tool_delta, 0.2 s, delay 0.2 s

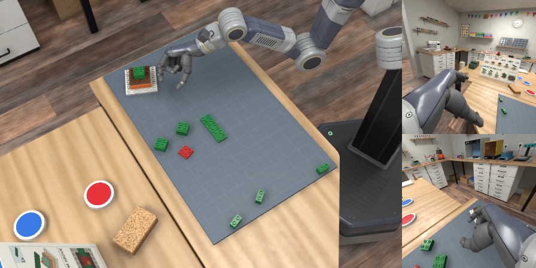R -127 1018 798, -34 74 -57, -86 -1 50, 26, tips 15 19 124, 15 75 125, 7 44 74, -10 40 66, -22 39 59. L 406 839 479, -76 64 -4, 21 30 93, 96, tips 15 12 123, 21 -106 124, 4 -106 125, -13 -107 122, -28 -104 102. Base. Camera 1125, -3 85 52, 100 4 0

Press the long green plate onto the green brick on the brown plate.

R503466503522498475500t500500500i500500500m500500500r500500499l500500500 L500500500 B500500500
